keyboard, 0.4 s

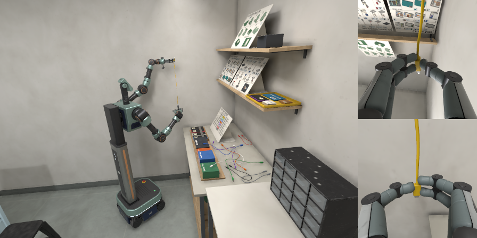R -65 688 2131, -5 6 100, 100 0 5, 5, tips 0 -13 129, 12 9 130, -12 11 131. L -72 117 2120, 100 -1 -5, 5 0 100, 3, tips 0 12 145, 12 -9 147, -12 -8 147. Base. Camera 1800, -3 35 93, 100 8 0

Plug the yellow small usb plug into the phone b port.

R> a1 f11 k3 q2 l4 x5 index 0 -1 0 L> a13 f29 s12 k3 e2 j4 x3
